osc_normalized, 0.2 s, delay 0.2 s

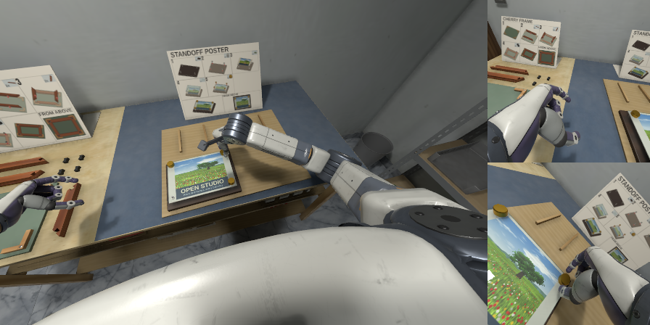R 533 -42 67, 0 0 -100, 96 28 0, 17, tips 15 24 125, 15 69 125, 6 44 73, -10 40 66, -21 40 57. L 428 401 150, 28 -58 -77, -90 -44 0, 38, tips 11 -9 124, 21 -88 125, 5 -36 72, -9 -34 63, -20 -35 59. Base. Head -15 56. Camera 119 -18 584, 54 -14 -83, -26 -97 0

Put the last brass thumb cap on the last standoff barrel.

[-0.010, -0.234, 0.052, 0.000, -0.001, -0.014, 0.43, 0.000, 0.000, 0.000, 0.000, 0.000, 0.000, 0.000, 0.000, 0.000, 0.000, 0.000, 0.000, -0.001, -0.006, 0.004, 0.000, 0.000, 0.000, 0.000, 0.000, 0.000, 0.22, 0.000, 0.000, 0.000, 0.000, 0.000, 0.000, 0.000, 0.000, 0.000, 0.000, 0.000, 0.000, 0.000, 0.000, 0.000, 0.000, 0.000, 0.000, 0.000, 0.000]
